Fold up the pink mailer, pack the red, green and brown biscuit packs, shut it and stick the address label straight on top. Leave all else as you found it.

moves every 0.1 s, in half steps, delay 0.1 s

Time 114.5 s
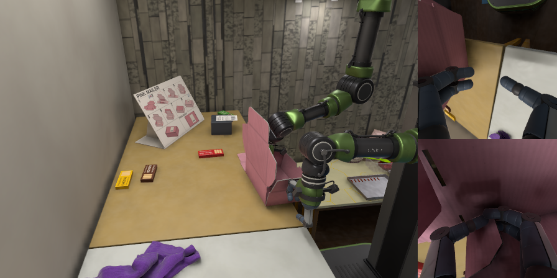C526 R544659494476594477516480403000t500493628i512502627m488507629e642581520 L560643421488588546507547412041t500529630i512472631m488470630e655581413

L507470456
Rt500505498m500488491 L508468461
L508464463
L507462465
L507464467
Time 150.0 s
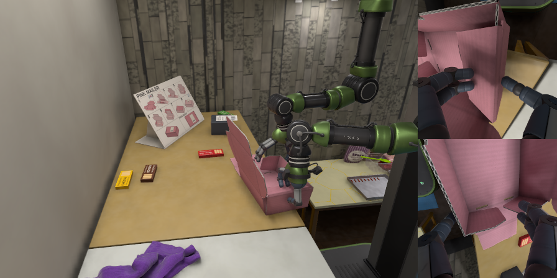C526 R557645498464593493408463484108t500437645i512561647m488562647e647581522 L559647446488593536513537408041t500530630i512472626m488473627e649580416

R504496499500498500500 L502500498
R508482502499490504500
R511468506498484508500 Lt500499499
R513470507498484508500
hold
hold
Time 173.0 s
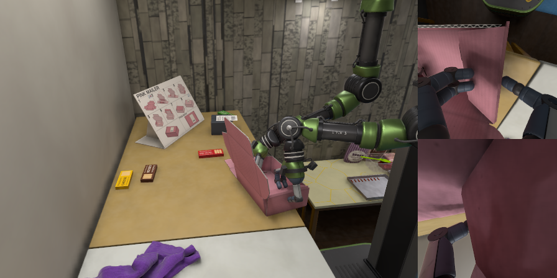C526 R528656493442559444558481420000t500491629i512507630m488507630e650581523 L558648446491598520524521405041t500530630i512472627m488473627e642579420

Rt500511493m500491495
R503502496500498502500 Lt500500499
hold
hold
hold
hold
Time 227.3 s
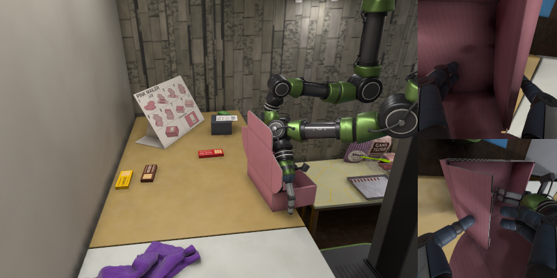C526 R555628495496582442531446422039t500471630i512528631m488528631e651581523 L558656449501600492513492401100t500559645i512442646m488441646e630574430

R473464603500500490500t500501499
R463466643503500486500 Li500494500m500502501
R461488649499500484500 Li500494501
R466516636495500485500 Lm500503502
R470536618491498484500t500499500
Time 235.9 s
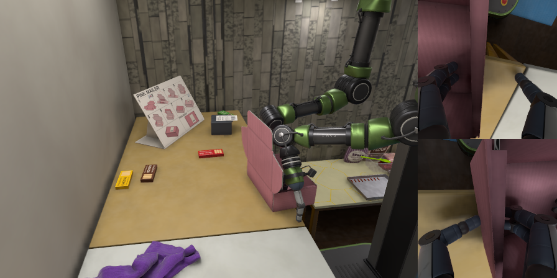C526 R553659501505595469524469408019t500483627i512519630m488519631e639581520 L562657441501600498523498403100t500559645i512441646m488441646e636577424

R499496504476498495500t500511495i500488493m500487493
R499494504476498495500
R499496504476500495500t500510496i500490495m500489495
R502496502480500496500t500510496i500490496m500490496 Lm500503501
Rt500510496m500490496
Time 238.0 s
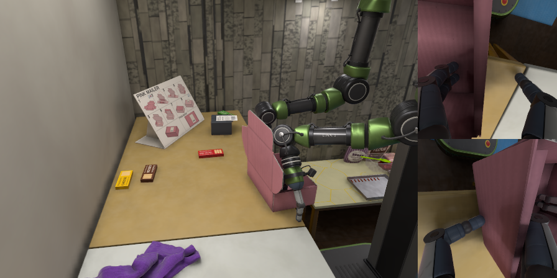C526 R552657501510586449522449417007t500488627i512512630m488511630e638581521 L561656442501600498523498403100t500559645i512442647m488442647e636577424

R502496498478500496500
R502496498478500496500
R502496498482500496500
Rt500514494i500486489m500485489
hold
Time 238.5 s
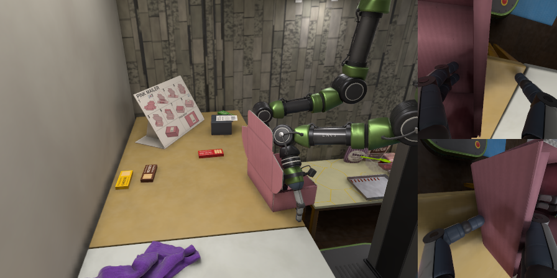C526 R552657501512579440521439424008t500487627i512513631m488512632e636581522 L561656442501600498523498403100t500559645i512442647m488442647e636577424

hold
Li500501500
Li500500499
R502500498 Li500499500
R502502498 Li500500501
R502504498
R502506498
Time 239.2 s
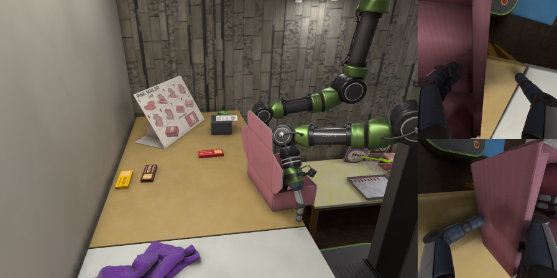C526 R552658501512578439521438424008t500487628i512513631m488512632e636581522 L561657441500600498523498403100t500559645i512442646m488442646e636577424

R502506498
R502508498t500513495i500485488m500485487
R503512496
R503514496
Lm500505501
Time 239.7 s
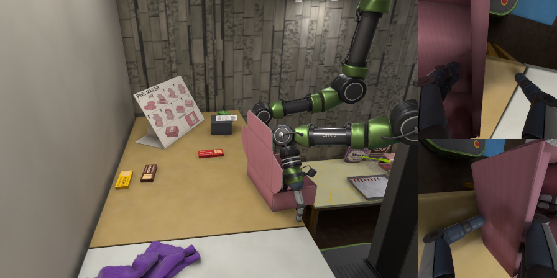C526 R552658501512578439521438424008t500487627i512513631m488512632e636581522 L562657441500600498523498403100t500559645i512442647m488442647e636577424

R503514496
Rt500511497i500484488m500484487
hold
Rt500515491i500487492m500486491
Li500501500
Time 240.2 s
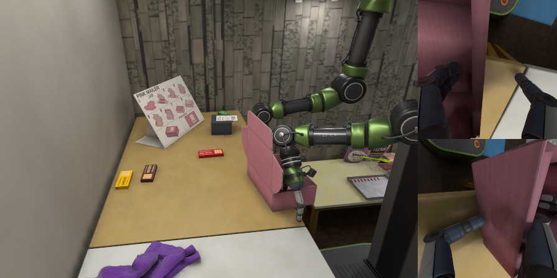C526 R552658502512579439521438424008t500488627i512513631m488513632e636581522 L562657441500600498523498403100t500559645i512442647m488442647e635577425

hold
R505514497
R505518497
R505522497
R505524497
R505526497
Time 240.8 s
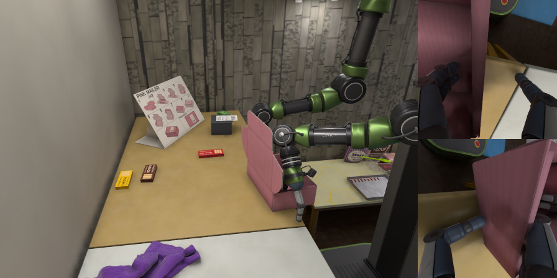C526 R552659502511579439521438424008t500489626i512514631m488514632e635581522 L562657441500600497523498403100t500559645i512442646m488442647e635577425

R505528497
Lm500506500
hold
R505526495 Lm500506501
hold
Li500501501
hold
R505524495
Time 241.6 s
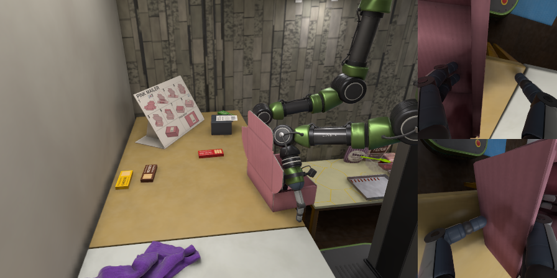C526 R552659502511579440521439424007t500490624i512515631m488514631e635581522 L562657441500600497523497403099t500559645i512441646m488443646e635577425

R505520495 Lm500504501
R505514497
R505510497
R505506497 Li500502501m500503501
R505502497
R503500496
hold
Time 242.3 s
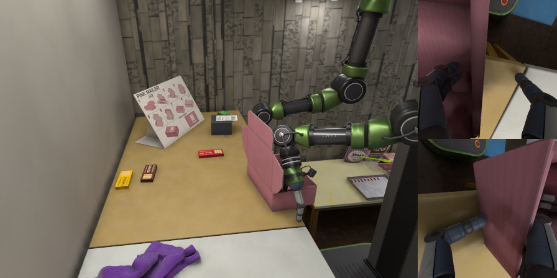C526 R552659502512579440521439424008t500490625i512515631m488514631e636581522 L562657441500600498523498403099t500559645i512442646m488443646e635577424

Lm500502501
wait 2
R502502498494500499500 L503494496495498503500m500501501
R502500498496500499500 L501476496497498505500
R502500498498500500500 L497448495500500512500
R502500498500500500500 L495424493503500517500
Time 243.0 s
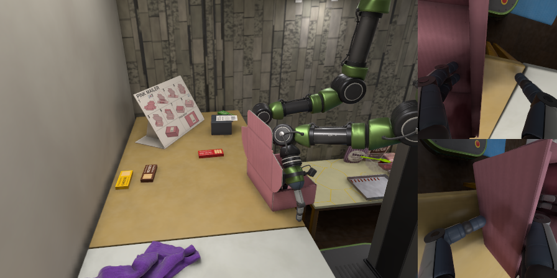C526 R552659502512579440521439424007t500489626i512514631m488513632e636581522 L561655441499600497523497403099t500559645i512442647m488443647e637578424

R492500498 L495408493504500519500m500499499
R480500498500502500500 L494402489506500520500m500498499
R460500498498504500500 L493406476508502520500
R443500499498506500500i500489494m500488493 L490414459512502519500i500499499
R433500501500508500500 L488428436515502515500
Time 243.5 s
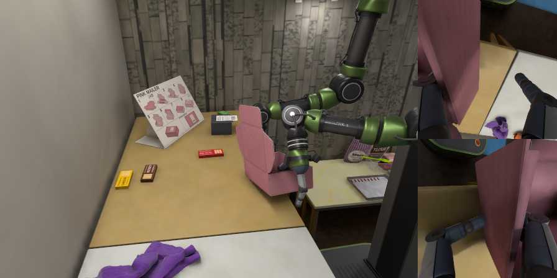C526 R549659502511579440520439423004t500490626i512512629m488511630e633581522 L559638440487599501523504403099t500559645i512443647m488443647e645580420

R429500500500508500500 L487440422516502513500
R427502506502508500500t500510493i500487493m500485491 L490452418513502509500m500505501
R428504512500508500500t500505497i500484491 L493458423513502509500i500513503m500512502
R428498504498508500500m500484490 L497476453i500505501m500504501
R431498500500508500500t500508496m500486491
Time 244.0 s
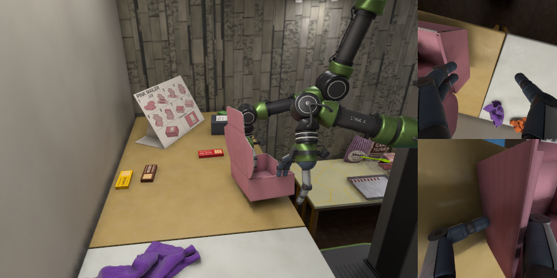C526 R534659502508579439516439423003t500494623i512514632m488514632e618577522 L556625427479597510521515403101t500559645i512441646m488441646e651581415

R429498500500508502500t500509494i500488492
R433500499500508502500 Li500499500
R443498499500508500500
R457498499
R476498499
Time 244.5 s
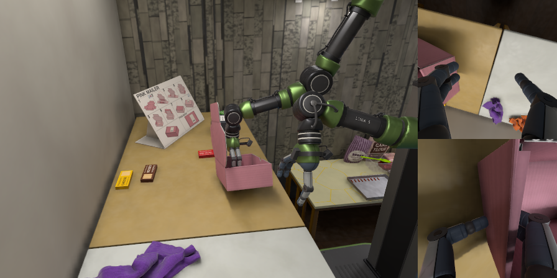C526 R520659502505579438512438422002t500494623i512513631m488513632e602571522 L556624424478597512520517403099t500559645i512442647m488442647e652581415

Rm500488493 L504502499502500500500
hold
L504502499
hold
hold
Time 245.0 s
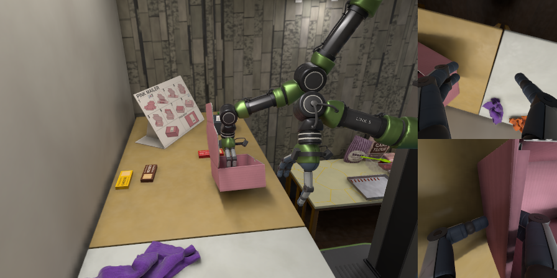C526 R516659502505579439510438422002t500494623i512513631m488513632e598568522 L556624424477597513520517404099t500559645i512442647m488442647e652581415

Rt500505497i500493497m500493497
Rt500499500i500499500m500499500
Rt500498500i500501500m500501500
Rt500497500i500502499m500502499
Rt500496501i500503499m500503499
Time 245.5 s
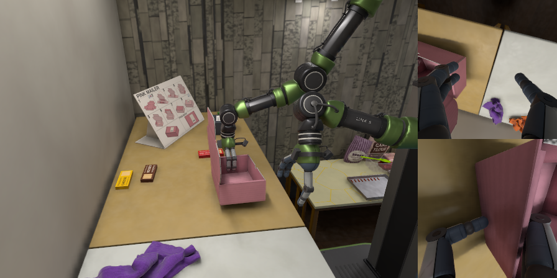C526 R516659502505579439510438422006t500492623i512516632m488515633e598568522 L556624424477597513520517404099t500559645i512442647m488442647e652581415

Rt500490503i500507499m500507499 L502502498
Rt500483505i500511499m500512498
Rt500485505i500510499
R504496499i500504500m500504499
Rt500494503
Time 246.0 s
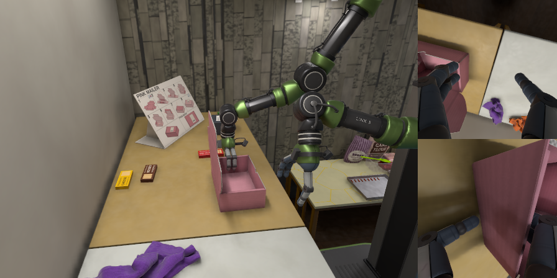C526 R516658502505579439511438422031t500478627i512526631m488527631e598568522 L556624424477597513520517404099t500559645i512442647m488442647e652581415

Ri500498500
Rt500494503m500499500
Rt500493504
hold
Rt500492504
hold
Rt500492503
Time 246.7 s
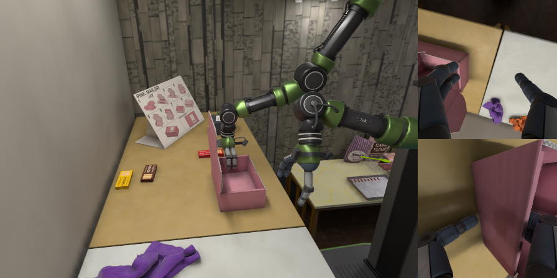C526 R516658502504579439510439422032t500476629i512525631m488526631e598568522 L556624424477597513520517404099t500559645i512442647m488442647e652581415

Rt500491503
R506500499 L499502496
R506480499t500490504 L483504482498498498500
R504454499 L461506463499496496500
R504414499500500502500 L429508439497494493500
R506380501504500503500t500502499 L403508417497494493500
R524364511516498503500t500506498 L387510402496496491500
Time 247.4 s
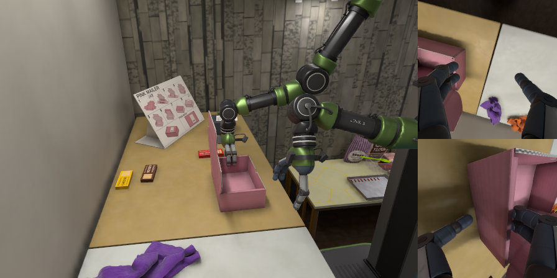C526 R515652502504579439511439422041t500467632i512525631m488525631e601570522 L550625420479597512522516404099t500559645i512442647m488442647e646580415

R546368526528496504500t500506497 L383510394496498491500
R574392548536498503500t500504498 L381510392494498491500
R597418565538502502500 L395506395494500491500
R613440578541504498500 L452494405493502493500
R620452584541506498500 L520482422493504493500
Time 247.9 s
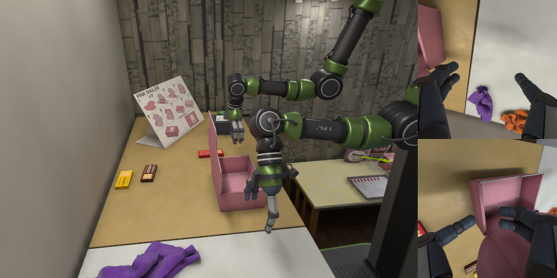C526 R524628509502589454513454412035t500473630i512525631m488525631e616577521 L526627399486599508525512404099t500559645i512442647m488442647e620572412

R623458586543510499500 L588474449493506493500
R625462587543512499500 L630468473493508493500
R625464589543514499500 L651468490494512491500
R621464586543516499500 L658468497492512490500
R603470574537516499500 L659468500494512489500
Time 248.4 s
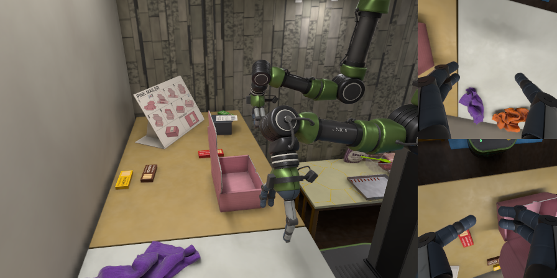C526 R546620525500598478507478403035t500473629i512525631m488525631e637581522 L537622389491599505522507403099t500559645i512442647m488442647e630576410

R582476558531516498500 L655470499494510489500
R552486535 L635474499496508491500
L607480497495504493500
L568488497
L535496499499502496500
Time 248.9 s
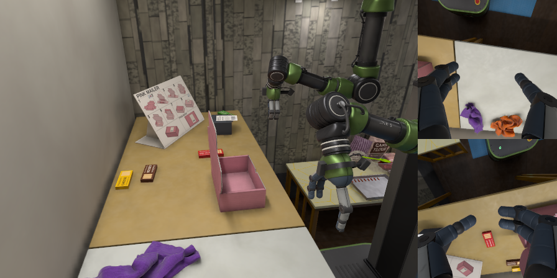C526 R563615539500600499497499400035t500473629i512525631m488525631e649581522 L569615389498600501515501401099t500559645i512442647m488442647e654581412

hold
hold
hold
hold
hold
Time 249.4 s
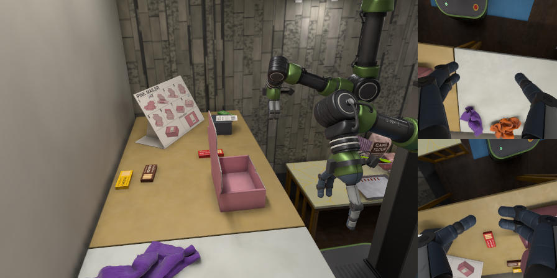C526 R563615539501600500497500400035t500473629i512525631m488525631e649581522 L573614389500600500514500401099t500559645i512442647m488442647e657581412

R504502499
R504504499
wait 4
Lt500503500i500498500m500497500
Lt500508501i500492501m500492501
Lt500512501i500489501m500488501
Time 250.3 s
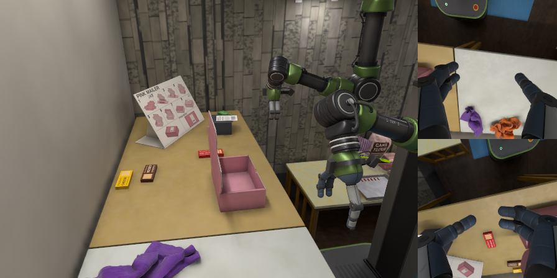C526 R563615539500600500497500400035t500473629i512525631m488525631e650581522 L573614389500600500514500401100t500559645i512442647m488442647e657581412

Lt500512500i500489500m500489500
Lt500509499i500492499m500492499
hold
Lt500502500
hold
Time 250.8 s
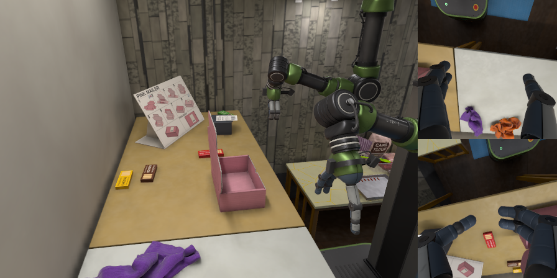C526 R563615539500600500497500400035t500473629i512525631m488525631e650581522 L573614389500600500514500401126t500576645i512427646m488427647e657581412

Li500499500m500499500
Rt500494506i500506506m500505506
Rt500479515i500521514m500520514
Rt500462516i500538516m500537516
Rt500462510i500541509m500541509
Rt500475503
Rt500488500i500513499m500514499
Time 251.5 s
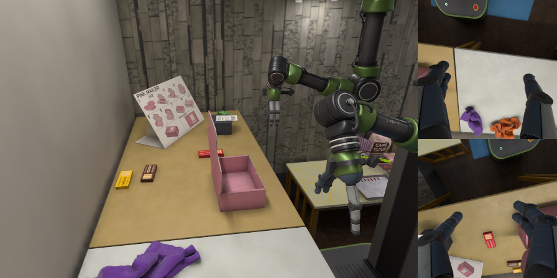C526 R563615539500600500497500400104t500439647i512561648m488560647e650581522 L573614389500600500514500401126t500575646i512426646m488426647e657581412

Rt500493499
Rt500496499
B501500500
B508499501
B520498503
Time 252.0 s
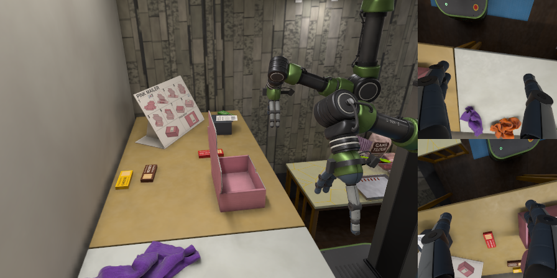C526 R563615539500600500497500400126t500425646i512574647m488574646e649581522 L573614389500600500514500401126t500575646i512426646m488426647e657581412

B533497506
B544497507
B548497507
B545497506
B535497504
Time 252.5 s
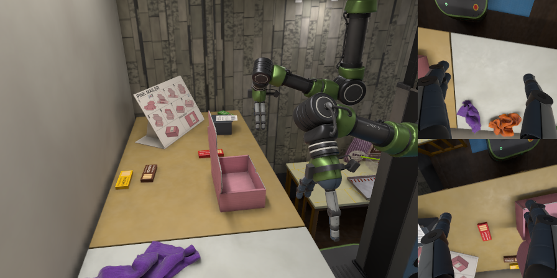C526 R544615535501600500499500400126t500425645i512574647m488574646e633581520 L558615385500600500516500401126t500575646i512426646m488426647e643581411

R516498503 B522497502
B509497502
B506489506
B512476513
B520463520
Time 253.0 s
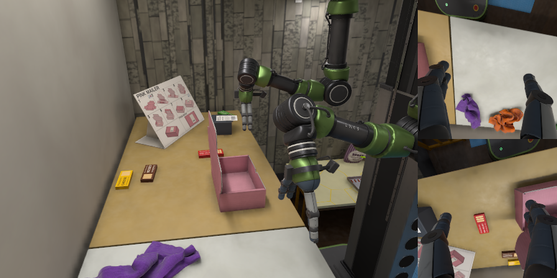C526 R534615534501600500500500400126t500425645i512574647m488574646e622581521 L548614384500600500517500401126t500575646i512426646m488426647e634581412

B526455524
B529451526
R497506505500500500500 B529453525
B523461521
B516473515
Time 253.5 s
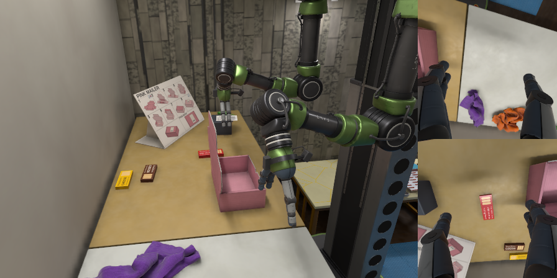C526 R509616545501600500509500400126t500425645i512574647m488574646e599581538 L537615397501600500526500403126t500575646i512426646m488426647e620581430

B507487508
hold
hold
hold
hold
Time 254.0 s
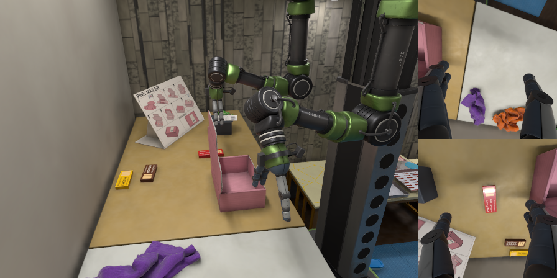C526 R503615547500600500512500401126t500425645i512574647m488574646e593581544 L536614400500600500529500404126t500575646i512426646m488426647e617581436

R497506505
hold
hold
hold
hold
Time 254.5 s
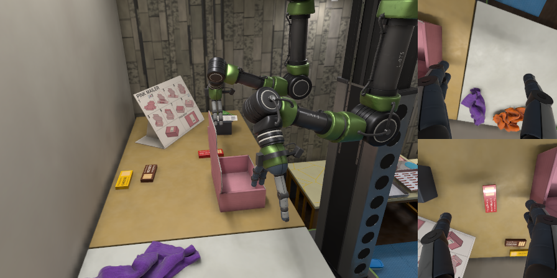C526 R503615547500600500512500401126t500425645i512574647m488574646e593581543 L535614400500600500528500404126t500575646i512426646m488426647e616581436

hold
hold
hold
hold
R504512501e458514494 L504512501e461512490
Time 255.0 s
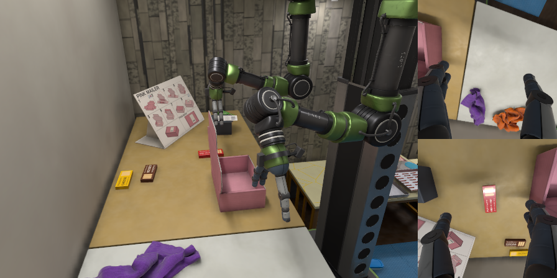C526 R503615547500600500512500401126t500425645i512574647m488574646e593581543 L535614400500600500528500404126t500575646i512426646m488426647e617581436

R504530501e458532494 L504530501e461528490
R504548501e460548494 L504550501e463544490
R504560501e460554494 L504560501e463552490
R502558500e460556494 L502558500e461554490
R502548500e460552494 L502546500e461548490
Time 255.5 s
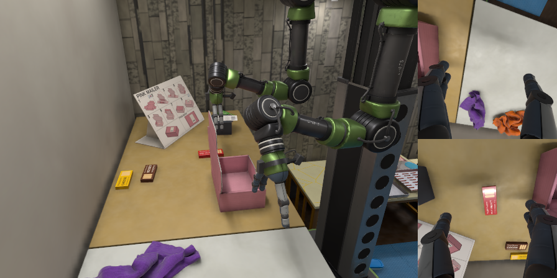C526 R503621547500600500512500401126t500425645i512574647m488574646e593587543 L535621400500600500528500404126t500575646i512426646m488426647e617587436

L504528501
hold
hold
hold
hold
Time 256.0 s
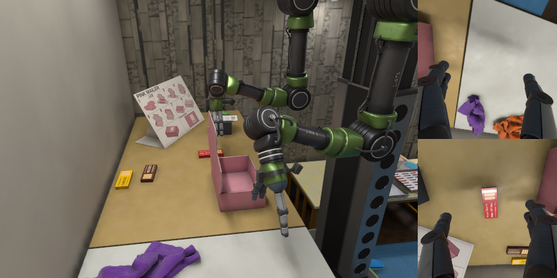C526 R503627547500600500512500401126t500425645i512574647m488574646e592593543 L535626400500600500528500404126t500575646i512426646m488426647e616593436

R502504500t500501500i500499500m500499500
R489508496t500509500i500491500m500490500 L502502500
R474514489t500512500i500488500m500488500
R462538486t500511500i500489500m500488500
R462562484500502500500t500511500i500489500m500489500
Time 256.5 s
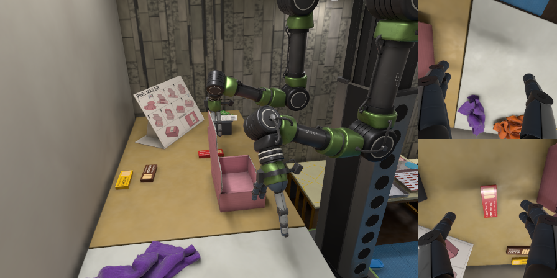C526 R501628546500600500512500401112t500435646i512564647m488564647e591593543 L535626400500600500528500404126t500575646i512426646m488426647e616593436

R473572490500504502500t500511500i500489500m500488500
R487566495500504502500t500511500i500489500m500490500
R498544500t500503500i500498500m500497500
Rt500513500i500490500m500490500
Rt500501500i500499500m500499500
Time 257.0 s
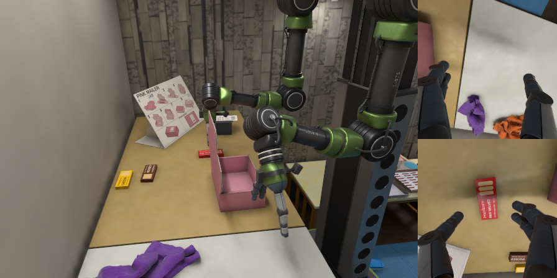C526 R496640544500600500510500400087t500447646i512551647m488551647e587593543 L535626400500600500528500404126t500575646i512426646m488426647e616593436

Rt500513500i500490500m500490500
Rt500497500i500502500m500502500
hold
hold
Rt500497499
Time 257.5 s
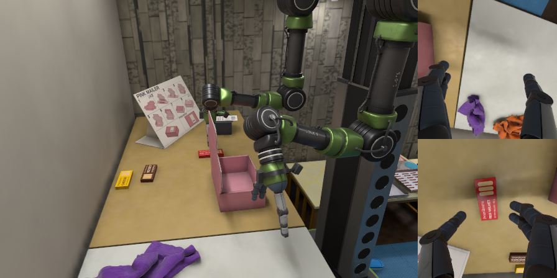C526 R496640544500600500510500400079t500452646i512548647m488547647e587593543 L535626400500600500528500404126t500575646i512426646m488426647e616593436

hold
R502502502
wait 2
R502516500
R504530501
R504548501500498500500
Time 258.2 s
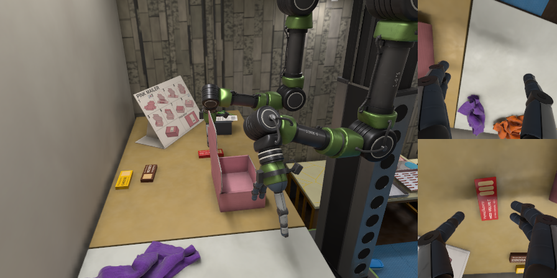C526 R496641544500600500510500400082t500450645i512549647m488548647e587593543 L535626400500600500528500404126t500575646i512426646m488426647e616593436

R502560500500496500500
R502568500
R502568500
R502558500
R504544501
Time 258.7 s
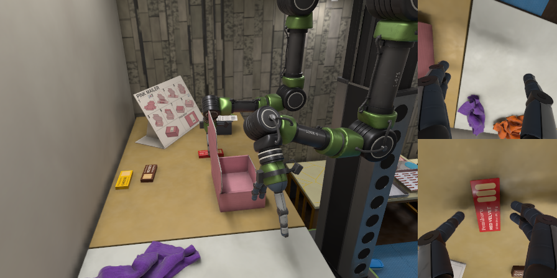C526 R496652544500600500512500401082t500450645i512549647m488548647e587593543 L535626400500600500528500404126t500575646i512426646m488426647e616593436

R504526501
hold
hold
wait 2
Rt500506500i500496500m500495500
hold
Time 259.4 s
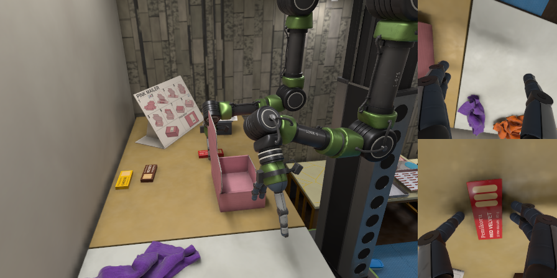C526 R496657544500600500512500401082t500450645i512549647m488548647e587593543 L535626400500600500528500404126t500575646i512426646m488426647e616593436

hold
Rt500505500i500496500m500495500
Rt500505500i500496500m500495500
Rt500505500i500496500m500495500
Rt500505500i500496500m500495500
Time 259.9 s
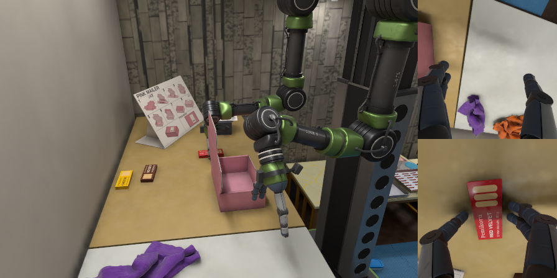C526 R496657544500600500512500401068t500458645i512544647m488542647e587593543 L535626400500600500528500404126t500575646i512426646m488426647e616593436

Rt500505500i500495500m500495500
Rt500505500i500495500m500495500
Rt500505500i500495500m500495500
Rt500505500i500495500m500495500
Rt500505500i500495500m500495500
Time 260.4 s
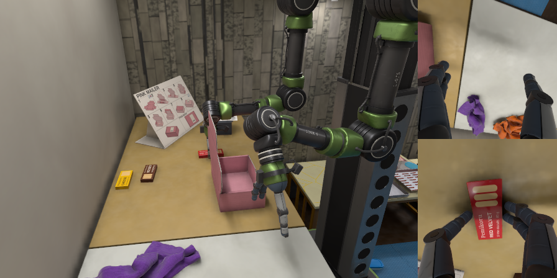C526 R496657544500600500512500401054t500465645i512537647m488535647e587593543 L535626400500600500528500404126t500575646i512426646m488426647e616593436

Rt500505500i500494500m500495500
Rt500499500i500494500m500499500
Rt500499500i500494500
Rt500504499i500498499m500497499
Rt500507499m500496499
